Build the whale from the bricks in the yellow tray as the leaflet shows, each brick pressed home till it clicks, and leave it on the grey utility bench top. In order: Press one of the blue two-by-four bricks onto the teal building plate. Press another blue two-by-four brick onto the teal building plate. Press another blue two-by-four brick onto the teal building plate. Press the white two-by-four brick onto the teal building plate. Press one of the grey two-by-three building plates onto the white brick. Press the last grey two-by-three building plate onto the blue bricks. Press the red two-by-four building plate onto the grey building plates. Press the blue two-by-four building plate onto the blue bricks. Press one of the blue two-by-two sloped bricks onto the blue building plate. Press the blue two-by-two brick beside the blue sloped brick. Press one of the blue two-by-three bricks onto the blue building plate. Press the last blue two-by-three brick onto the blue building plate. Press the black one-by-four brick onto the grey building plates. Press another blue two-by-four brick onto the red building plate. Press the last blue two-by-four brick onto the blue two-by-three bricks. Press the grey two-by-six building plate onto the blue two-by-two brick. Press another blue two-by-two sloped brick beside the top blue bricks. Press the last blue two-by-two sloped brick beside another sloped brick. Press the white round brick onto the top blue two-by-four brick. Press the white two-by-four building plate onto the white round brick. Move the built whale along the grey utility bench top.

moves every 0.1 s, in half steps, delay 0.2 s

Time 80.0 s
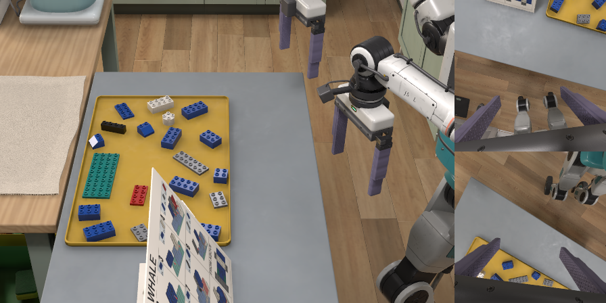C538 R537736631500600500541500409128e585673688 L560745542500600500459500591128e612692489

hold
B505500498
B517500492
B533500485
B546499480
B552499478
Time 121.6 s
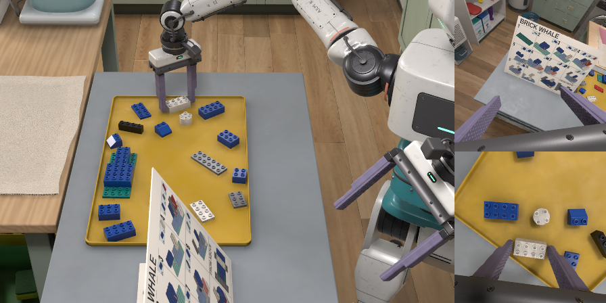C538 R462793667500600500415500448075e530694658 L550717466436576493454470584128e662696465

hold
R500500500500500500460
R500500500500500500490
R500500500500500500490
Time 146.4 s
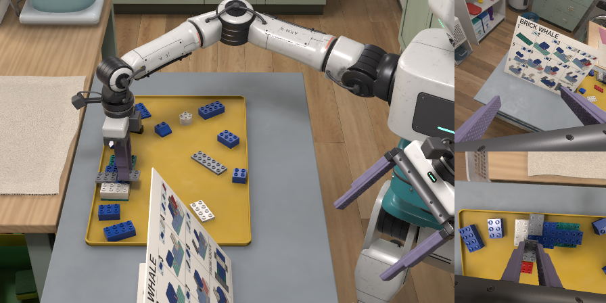C538 R437783584501600499506501600024e499707625 L550717466436576493455470584128e662696465

hold
hold
R502508499
R502514499
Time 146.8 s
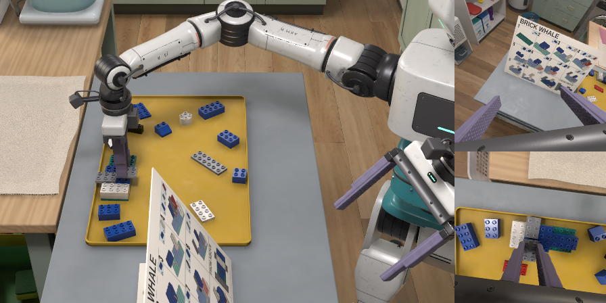C538 R436783585500600500501500600024e499707625 L550717466436576493454470584128e662696465

R500514500
R499508498
hold
R497500499
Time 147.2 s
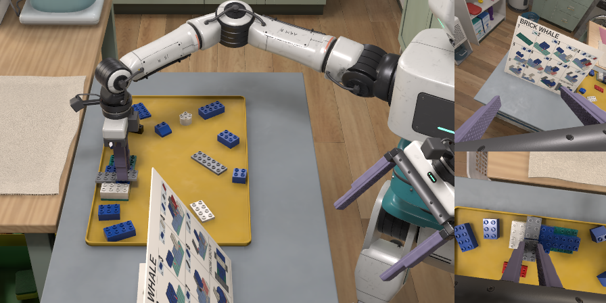C538 R436785585500600500501500600024e499708625 L550717466436576493454470584128e662696465

R498502501
R500504500
R500506500
R500508500
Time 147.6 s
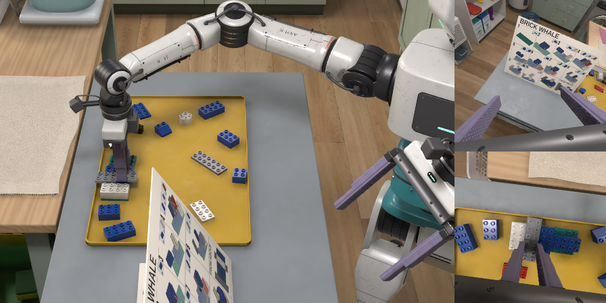C538 R436785585500600500501500600024e499708625 L550717466436576493454470584128e662696465

R500512500
R500518500
R500522500
R500522500
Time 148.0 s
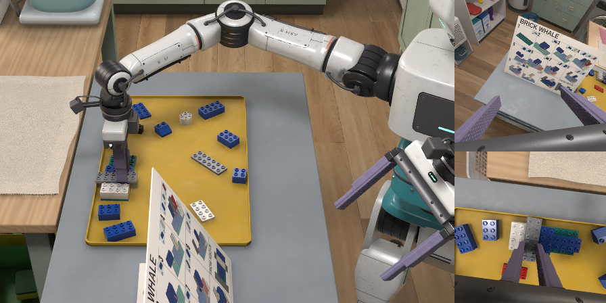C538 R436786585500600500501500600024e499708624 L550717466436576493454470584128e662696465

hold
hold
R500512500
R500504500
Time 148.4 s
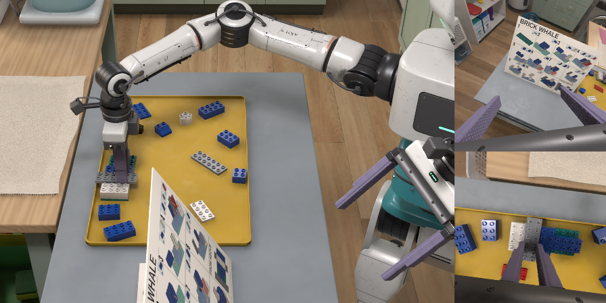C538 R436787585500600500501500600024e499708624 L550717466435576493455470584128e662696465

R500502500
hold
hold
hold
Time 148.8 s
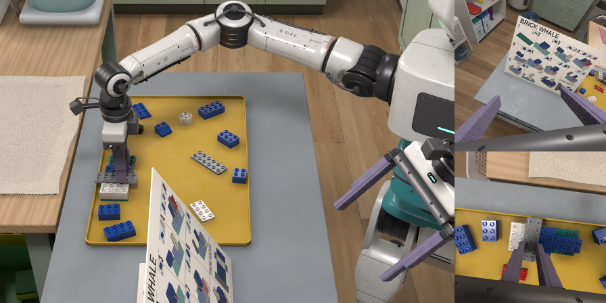C538 R436787585500600500501500600024e499708624 L550718466436576493454470584128e662696465

R501502502500500500510
R501502502500500500507
hold
R500500500
hold
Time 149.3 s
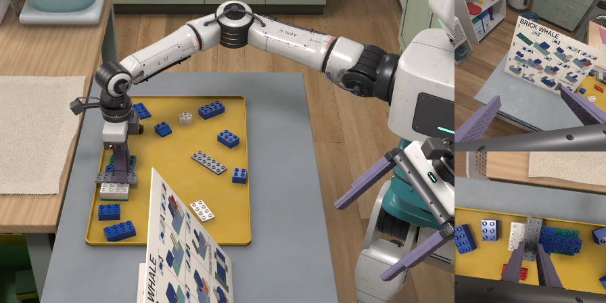C538 R436787585500600500501500600033e499708625 L550717466436576493454470584128e662696465

R500492500
R500488500
R503490498
R509494496500502500540
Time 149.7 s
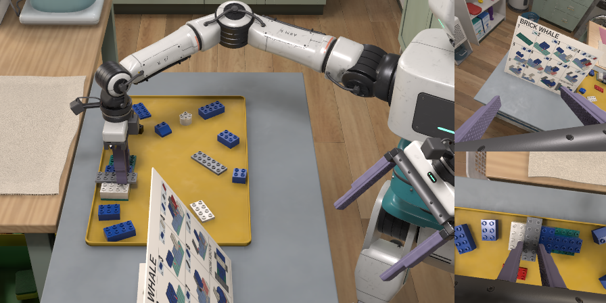C538 R436786585500600500501500600031e499708625 L550717466436576493454470584128e662696465

R520498494500502500540e502522518
R529500490500502500540e508528526
R533500485500504500540
R536500486500504500523
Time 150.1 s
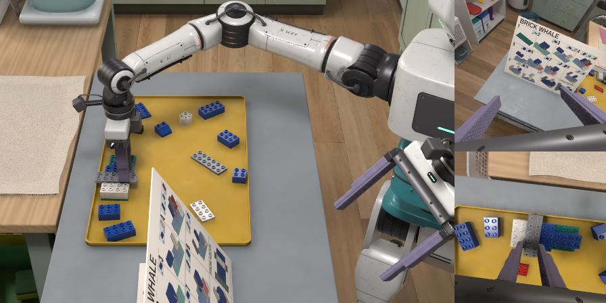C538 R438785584500600500502500600031e500710627 L550717466436576493454470584128e662695465

R545500484500504500500
R567504477500506500500
R567510477501506497500
R542512487
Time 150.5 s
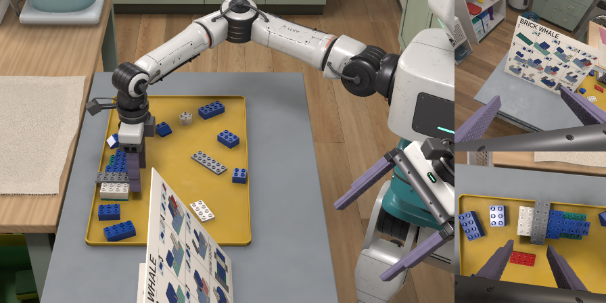C538 R447785581499600500505500600071e502707631 L550718466436576493454470584128e662696465

R516510494499502498500
hold
R500500500
hold
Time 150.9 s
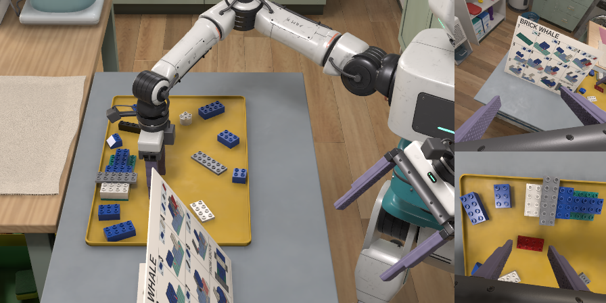C538 R456787578500600500508500600076e504701633 L550718466436576493454470584128e662696465

hold
R500512500500498500500
R500522500
R500524500
R500520500
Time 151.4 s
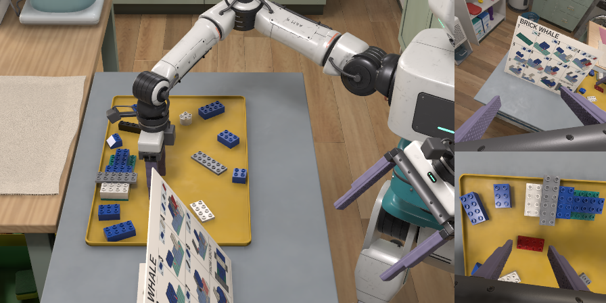C538 R456788578500600500508500600076e504702633 L550717466436576493454470584128e662696465

R500516500
R500514500
R500512500
R500508500500500500460
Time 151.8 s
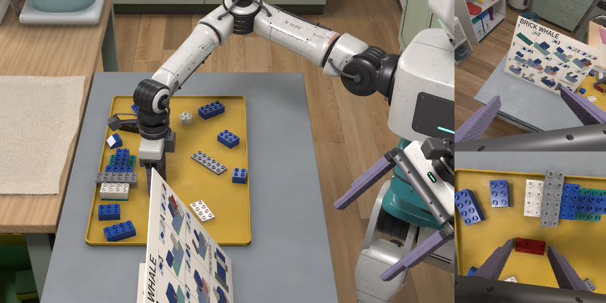C538 R456793578500600500508500600076e503704632 L550717466436576493454470584128e662696465

R500504500500500500460
R500504500500500500460
hold
R500500500500500500460
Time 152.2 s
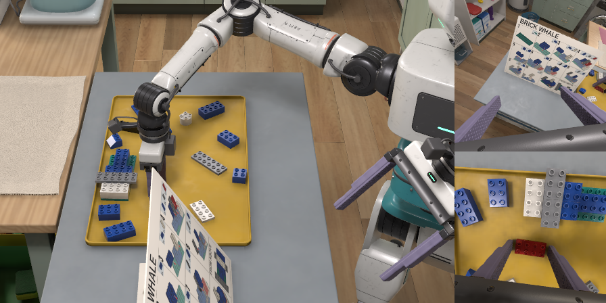C538 R456794578500600500508500600076e503705632 L550718466436576493454470584128e662696465

R500500500500500500490
R500500500500500500490
R500500500500500500490
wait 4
R500486500
R498470501500496500500
R493454500500484500500
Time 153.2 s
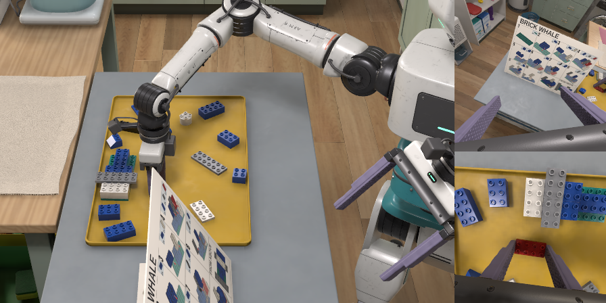C538 R456795578500600500508500600063e503705632 L550718466436576493454470584128e662696465

R483450499500470500500
R473466499500450500500
R466488499500436500500
R463500498502434499500
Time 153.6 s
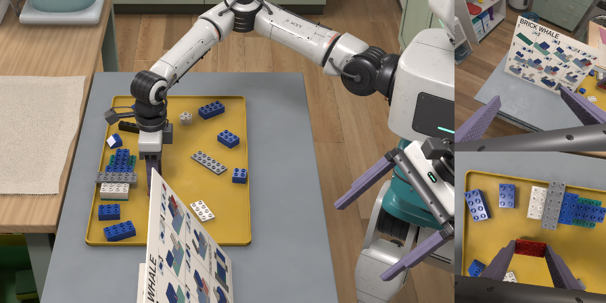C538 R455786578500600500495500600063e504703632 L550717466436576493454470584128e662696465

R466502499501436502500e482596488
R465502502501434502500e486610476
R461500499501428502500e487596458
R461502495501424502500
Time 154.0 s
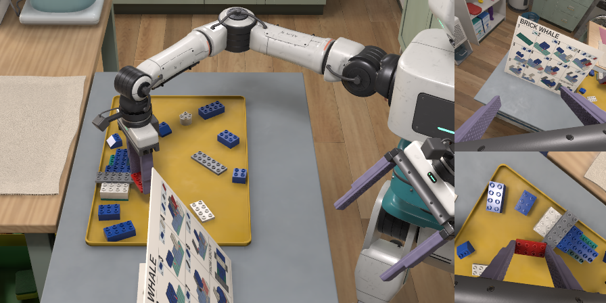C538 R447784577500600500448501585063e501718630 L550718466436576492454470584128e662696465

R460502498501424502500
R460498498501426502500
R462498497501430502500
R470500498501444502500
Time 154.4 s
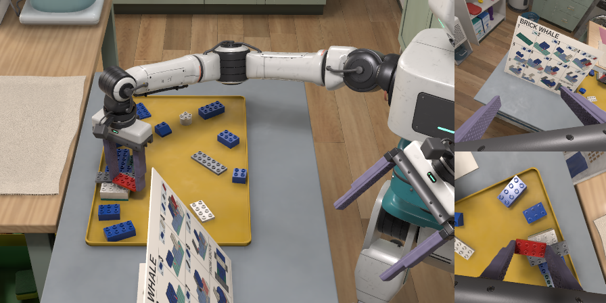C538 R438784577500600500410501544063e498732620 L550718466436576493454470584128e662696465

R483500499501466502500
R490500499501484502500
hold
hold
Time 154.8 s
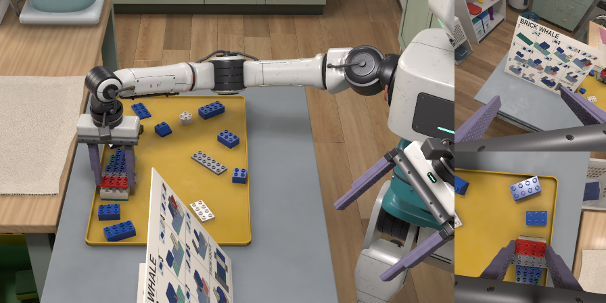C538 R432784577500600500400500504063e496733613 L550718466436576492454470584128e662696465

hold
hold
R501506502
R499514503
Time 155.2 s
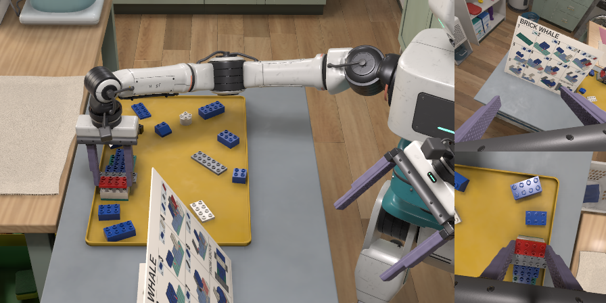C538 R432784577500600500400500502063e496733612 L550717466436576493454470584128e662696465

R498514501
R500510500
hold
R501500502
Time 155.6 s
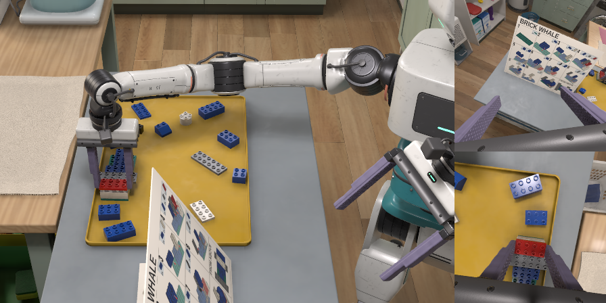C538 R431787577500600500400500502063e496734613 L550718466436576493454470584128e662696465

R499500503
R498502501
R500506500
R502510499
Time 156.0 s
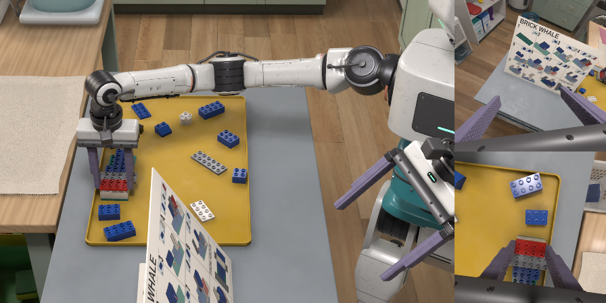C538 R431787578500600500400500502063e496734613 L550717466436576493454470584128e662696465

R500516500
R500524500
R500532500
R500538500
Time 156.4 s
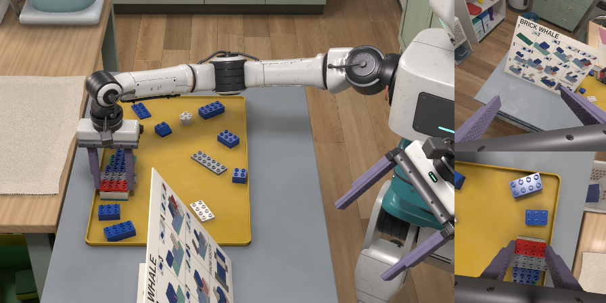C538 R432787578499600500400499502063e496734613 L550717466436576493455470584128e662695465

R500536500
R500532500
R500518500
R500504500
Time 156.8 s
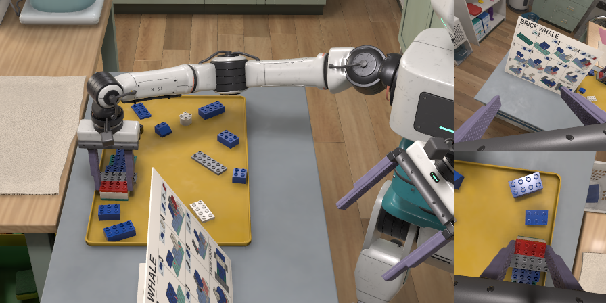C538 R432788578499600500400499502063e496734614 L551717466435576493455470584128e662696465

R500502500
hold
hold
hold
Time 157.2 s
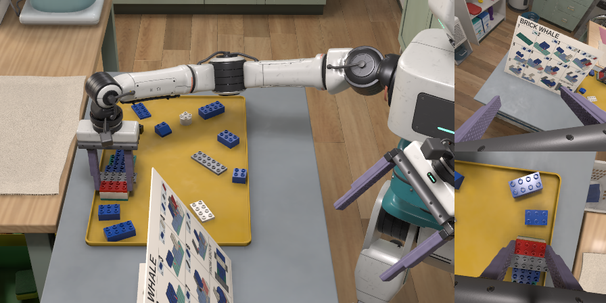C538 R431788577500600500400500502063e496734614 L550718466436576493454470584128e662696465

R503500501499500498510
R503500501499500498505
R500500500
hold
hold
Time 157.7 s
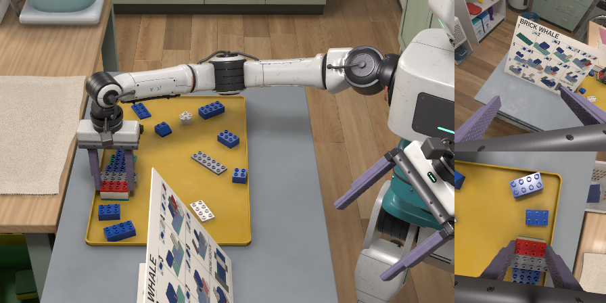C538 R432788578500600500400500502069e496734614 L550717466436576493454470584128e662696465

R500490500
R499478503
R501478512500504500500
R502486528500510500508
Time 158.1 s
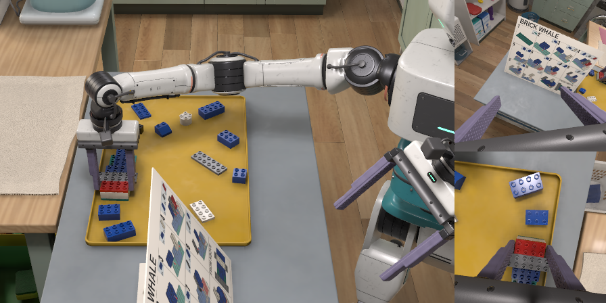C538 R432787577500600500400500502068e496734614 L550717466436576493454470584128e662696465

R505496564500522500500
R507502594500534500500
R509502607500538500500e527388588
R510502611500540500500e532368563
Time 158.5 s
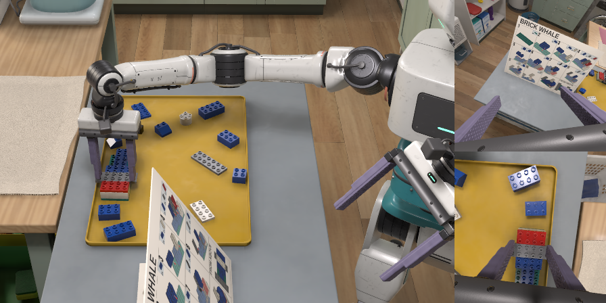C538 R432784585500600500401500511075e497730620 L550718466436576493454470584128e662696465

R510502619499544498500
R509502621497546499500
R509504621498546501500
R509504621500544500500
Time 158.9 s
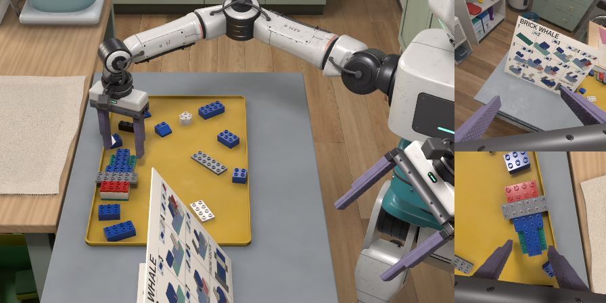C538 R434785610500600500409500541076e504707635 L550717466436576493454470584128e662696465

R509504621502544499500
R511506620502544499500
R511506613500540500500
R508504603500536500500
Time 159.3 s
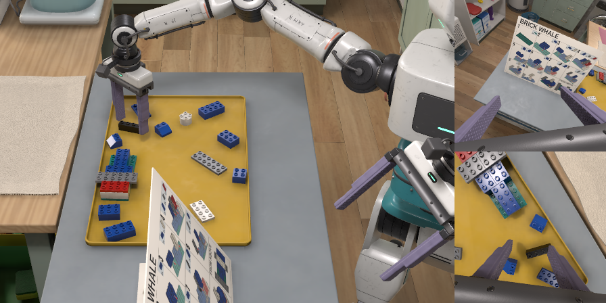C538 R436786637500600500429500570076e509700640 L550717466436576493455470584128e662696465

R506502573502526499500
R502502539502514499500
R501502516503506501500
hold
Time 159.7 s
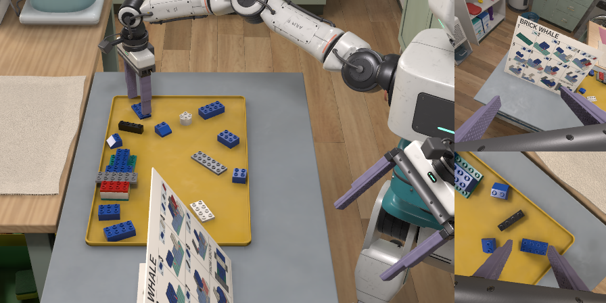C538 R438787659500600499450501587076e509703642 L550717466436576493455470584128e662696465

hold
hold
R500512500
R500524500
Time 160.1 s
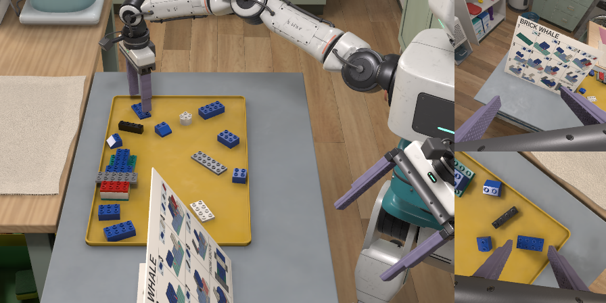C538 R438787661499600500453500588076e509704642 L550717466436576493454470584128e662696465

R499524498
R500518500
R500516500
R500516500
